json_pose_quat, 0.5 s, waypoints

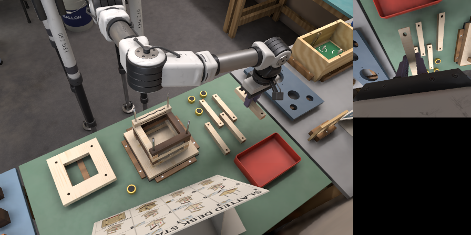R 678 300 147, -1 0 -100, -1 -100 0, 19. Base. Camera 980 -242 841, -45 34 -83, 53 84 6
{"arm": {"position": [0.678, 0.300, 0.147], "rotation": [0.002, 1.000, -0.006, -0.003], "gripper": 0.019}, "base": [0.000, 0.000, 0.000]}

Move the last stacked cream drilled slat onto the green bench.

{"arm": {"position": [0.682, 0.322, 0.038], "rotation": [0.000, 1.000, -0.006, 0.000], "gripper": 0.000}}
